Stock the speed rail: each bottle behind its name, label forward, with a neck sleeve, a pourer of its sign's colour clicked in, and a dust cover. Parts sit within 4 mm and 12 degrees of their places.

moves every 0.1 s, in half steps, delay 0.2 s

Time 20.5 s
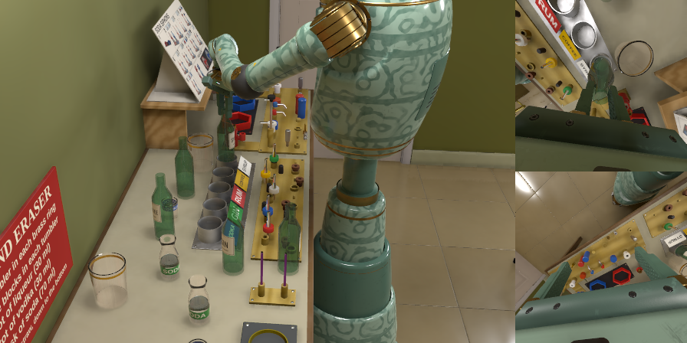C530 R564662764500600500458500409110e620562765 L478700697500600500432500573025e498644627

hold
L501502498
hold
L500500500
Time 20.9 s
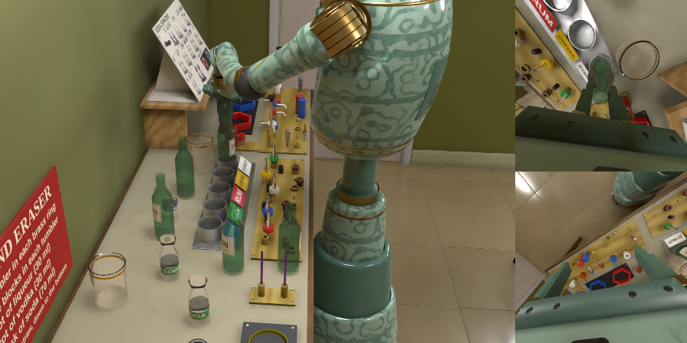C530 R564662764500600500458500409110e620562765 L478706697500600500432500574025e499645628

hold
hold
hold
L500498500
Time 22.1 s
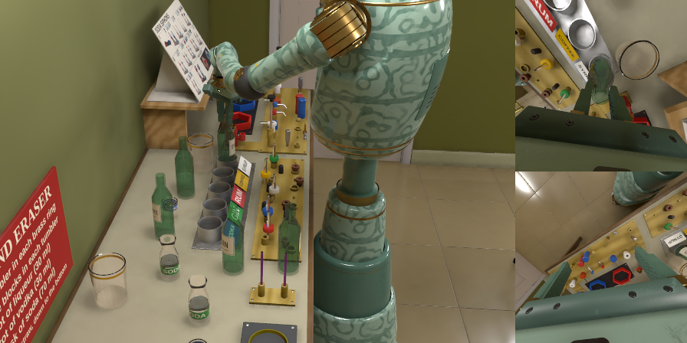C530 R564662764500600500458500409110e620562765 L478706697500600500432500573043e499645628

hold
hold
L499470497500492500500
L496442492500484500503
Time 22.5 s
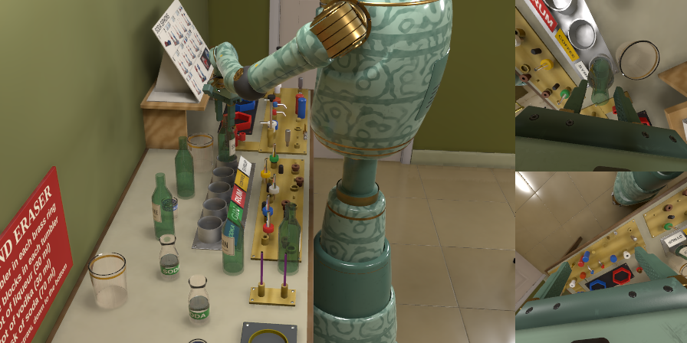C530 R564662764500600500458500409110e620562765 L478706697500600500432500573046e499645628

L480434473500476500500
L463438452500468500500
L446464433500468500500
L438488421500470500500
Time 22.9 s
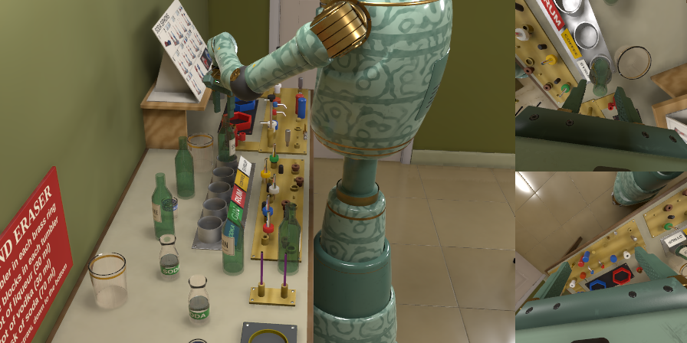C530 R564663764500600500458500409110e620562765 L477697695500600500424500565049e496644625

L435502418499472497500
L437508418498474499503
L437512418500474500500
L438512421500474500500
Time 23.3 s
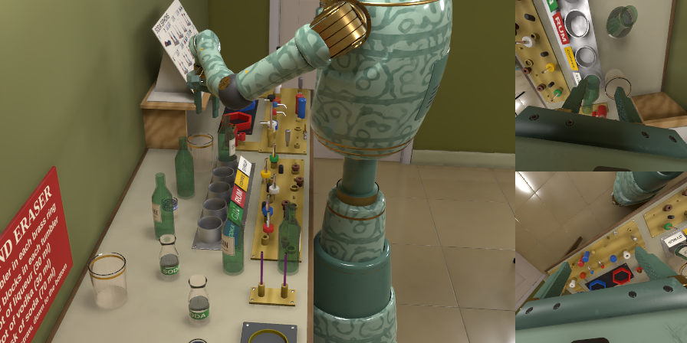C530 R564662764500600500458500409110e620562765 L464692679500600500412500547049e489645611

L448510433498478499500
L461508449500484500500
L480506473500492500500
hold
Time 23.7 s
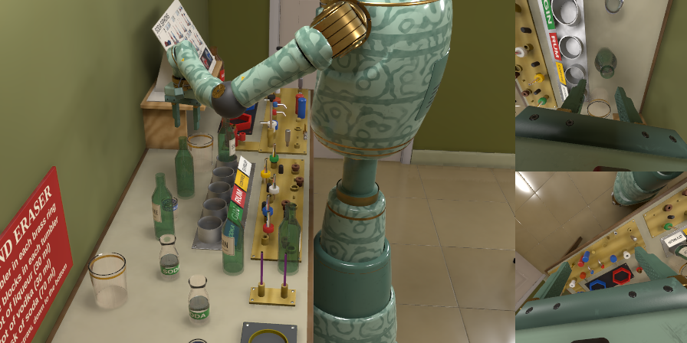C530 R564662764500600500458500409110e620562765 L452694664500600500405500531051e486645600

hold
L502498501499500502500
hold
hold
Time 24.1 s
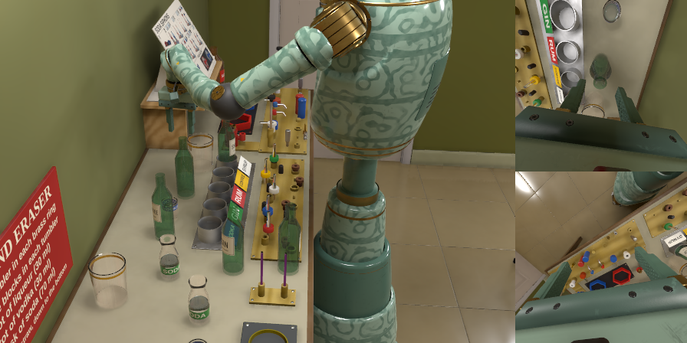C530 R564662764500600500458500409110e620562765 L448696659501600500403501526052e486645597

hold
hold
L502516501
L502534501
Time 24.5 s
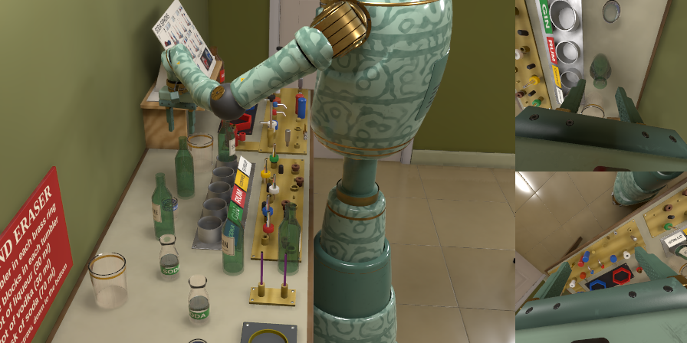C530 R564662764500600500458500409110e620562765 L448695659500600500403500526052e486645597

L502540501
L503536499500500500500
L503534499
L502528501
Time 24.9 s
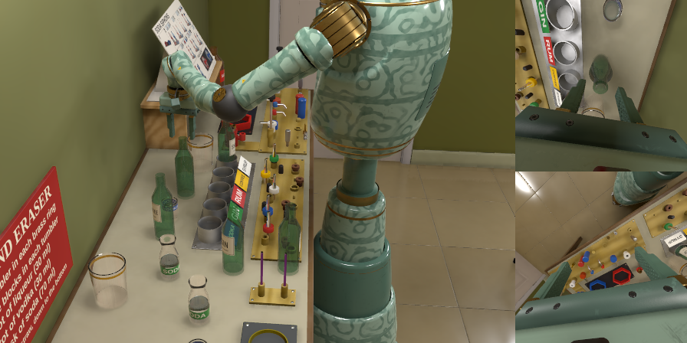C530 R564662764500600500458500409110e620562765 L448701659500600500403500526052e487646598

L500516500
hold
hold
L501500498500500500460
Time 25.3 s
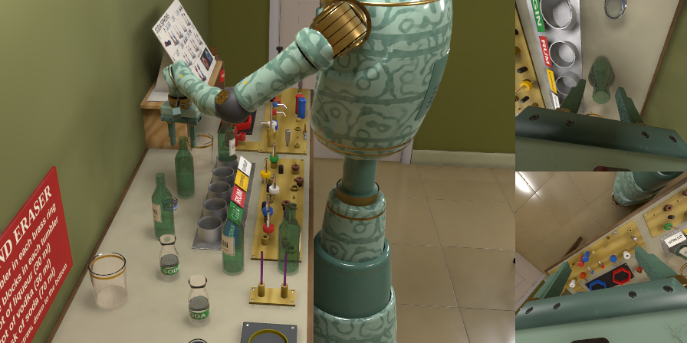C530 R564662764500600500458500409110e620562765 L449707659501600500403501526052e489648599

L500500500500500500460
L500498500500500500460
L500498500500500500490
L500498500500500500490
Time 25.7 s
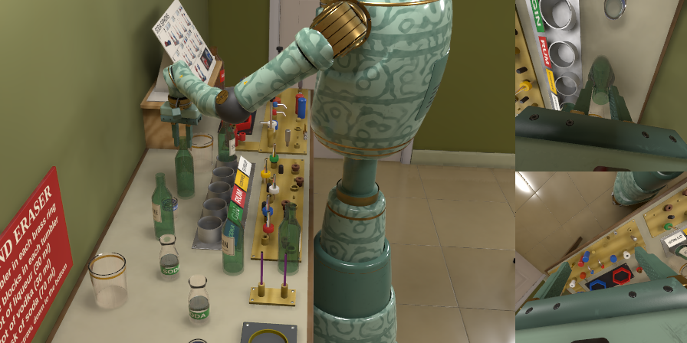C530 R564662764500600500458500409110e620562765 L449708659500600500403500526028e489648599

L501498498500500500490
hold
hold
hold
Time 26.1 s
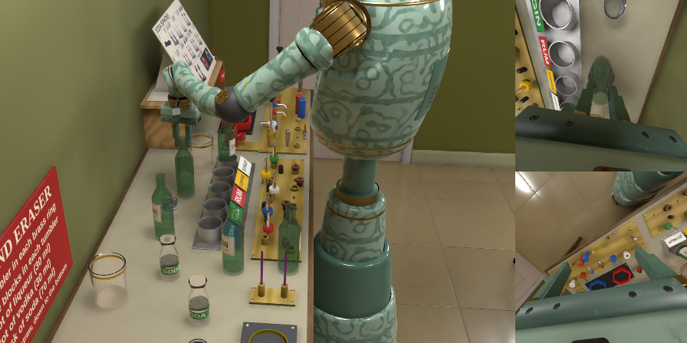C530 R564662764500600500458500409110e620562765 L449708659500600500403501526025e489648599

hold
hold
hold
hold
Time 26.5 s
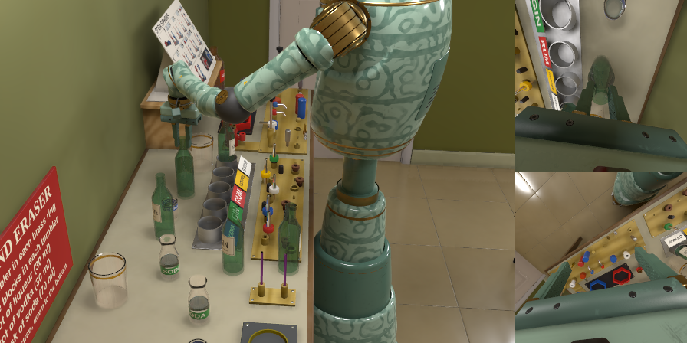C530 R564662764500600500458500409110e620562765 L449708659500600500403501526025e489648599

L502496501
hold
hold
hold
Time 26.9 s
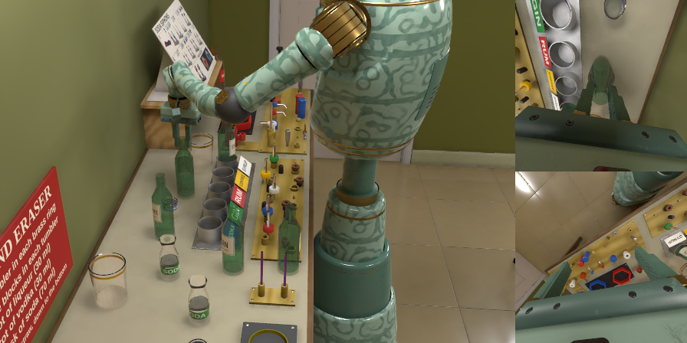C530 R564662764500600500458500409110e620562765 L449707659501600500403501526025e489648599

L500472500500510500500
L500446500500520500500
L500426500500528500500
L500414500502534501500
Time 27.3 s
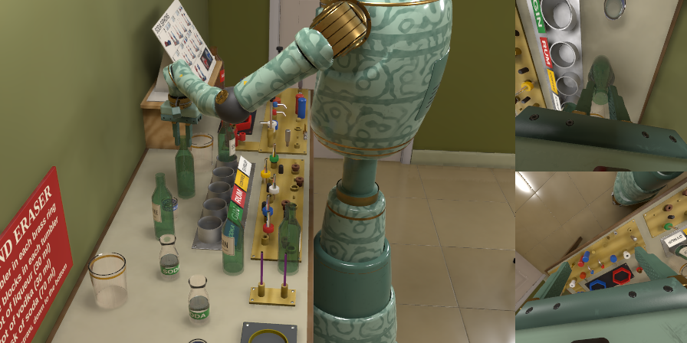C530 R564662764500600500458500409110e620562765 L449705659501600500404501528025e488648599

L499408497502538501500
L501414496500538500500
L505426487500536500500
L509434476500536500500
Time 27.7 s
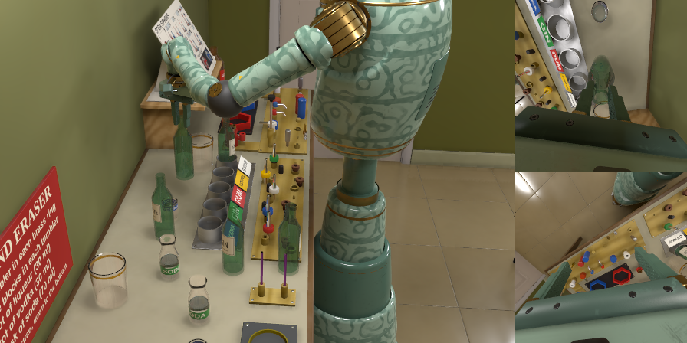C530 R564662764500600500458500409110e620562765 L449688659500600500414500551025e484642596

L514450463500536500500
L518462451500536500500
L522470442500538500500e501498441
L524478436500536500500
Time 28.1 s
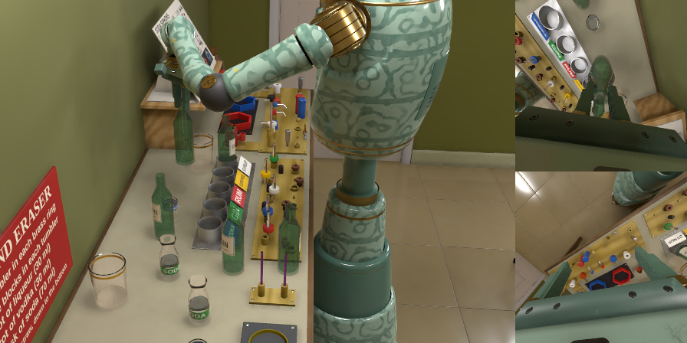C530 R564663764500600500458500409110e620562765 L451674654500600500431500572025e480636590

L529488430501536498500
L531492422501538498500e513490415
L533496418500538500500e517486410
L533498418498536499500
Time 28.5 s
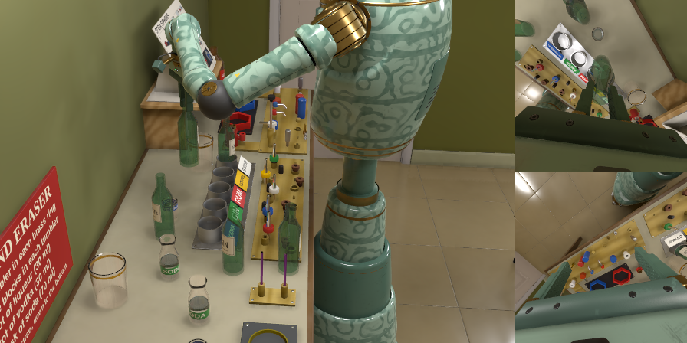C530 R564663764500600500458500409110e620562765 L456670641500600500453500588025e481636576

L532500420498536499500
L531504422500536500500
L529510428500536500500
L526516431498536499500
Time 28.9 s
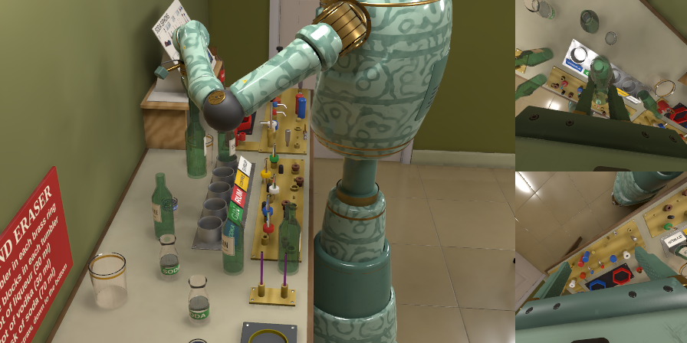C530 R564662764500600500458500409110e620562765 L462670625500600500476500597025e486634557

L523524440498536499500
L521534450498536499500e549520461
L517546461498536499500
L512554475498534499500
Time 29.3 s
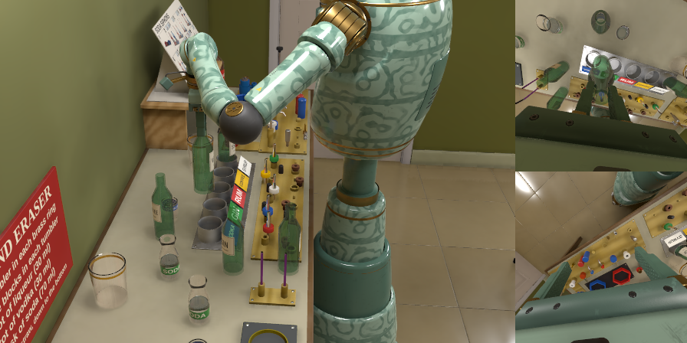C530 R564662764500600500458500409110e620562765 L468673609500600500506500600025e496634544

L506554485500528500500
L502544494501522498500
L503524499
L502508501500504500500
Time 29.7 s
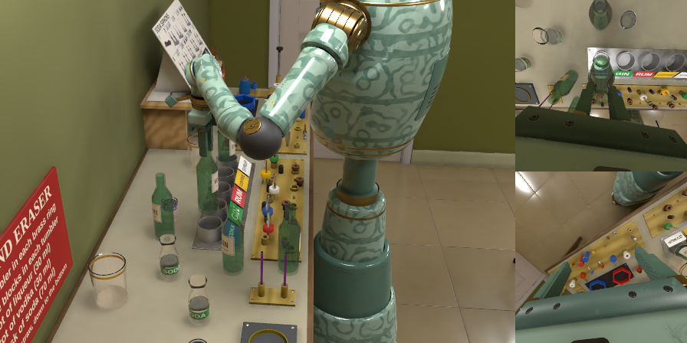C530 R564662764500600500458500409110e620562765 L471685603500600500531500595025e505642540

hold
hold
L500510500500498500500
L500526500
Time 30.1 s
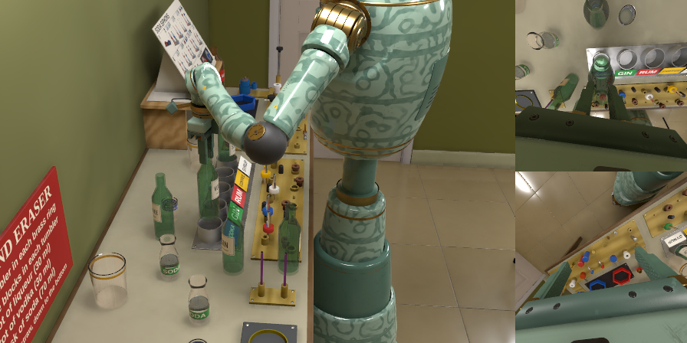C530 R564662764500600500458500409110e620562765 L471688602501600500536500593025e507644541

L502538501500498500500e521528512
L503544499e524532515
L503546499e524530515
L501550498
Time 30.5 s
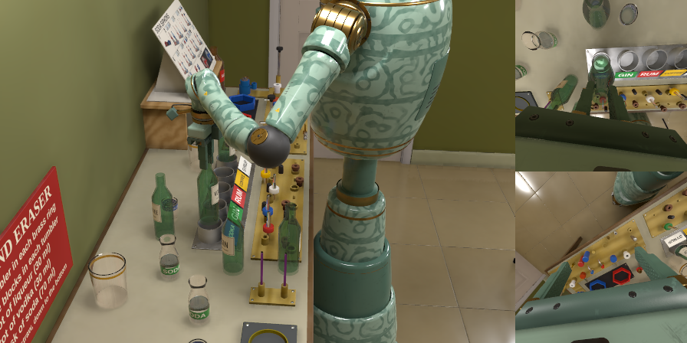C530 R564662764500600500458500409110e620562765 L471694603501600500535500594025e510648542

L500542500
L502530501
L502516501
hold
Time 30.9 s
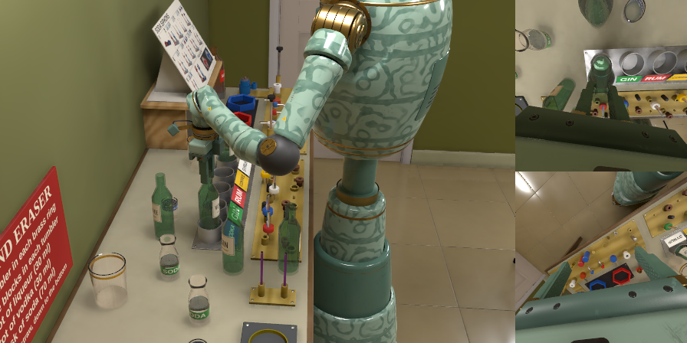C530 R564662764500600500458500409110e620562765 L471704602500600500535500594025e515654545

hold
L501500498
hold
hold
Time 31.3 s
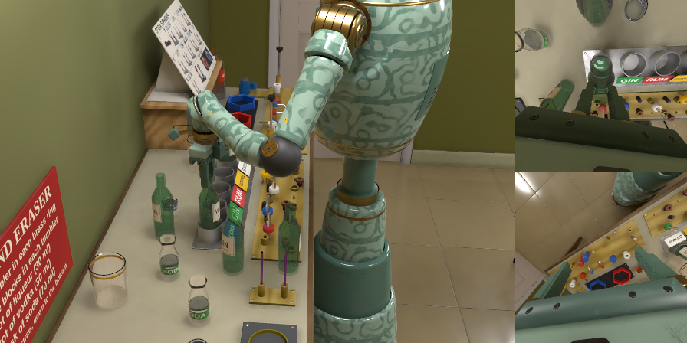C530 R564662764500600500458500409110e620562765 L471707603501600500535500594025e516655546

L500500500
hold
hold
L500502500500500500521
